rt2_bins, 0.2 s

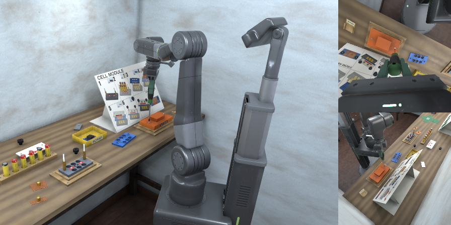R 310 -374 1038, 0 0 -100, -7 100 0, 31. Base. Camera 15 1059 1587, 12 -90 -41, -98 -17 8

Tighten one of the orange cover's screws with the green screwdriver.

0 129 128 128 127 127 214 205 128 128 128
